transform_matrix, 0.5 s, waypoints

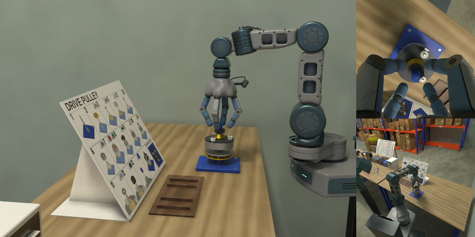R 453 -9 158, 0 0 -100, 48 88 0, 50, tips 0 -35 158, 35 0 158, 0 34 157, -35 0 158. Base. Camera 776 1394 473, -12 -97 -21, -99 12 1
matrix: -0.879 0.477 -0.001 0.453 0.477 0.879 -0.002 -0.009 -0.001 -0.002 -1.000 0.158; gripper: 0.050; thumb: 0.000 -0.035 0.158; index: 0.035 0.000 0.158; middle: 0.000 0.034 0.157; ring: -0.035 0.000 0.158
base: 0.000 0.000 0.000

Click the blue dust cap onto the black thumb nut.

matrix: -0.879 0.478 -0.001 0.453 0.478 0.879 -0.002 -0.009 -0.001 -0.002 -1.000 0.208; index: 0.036 0.000 0.158
base: 0.000 0.000 -0.001
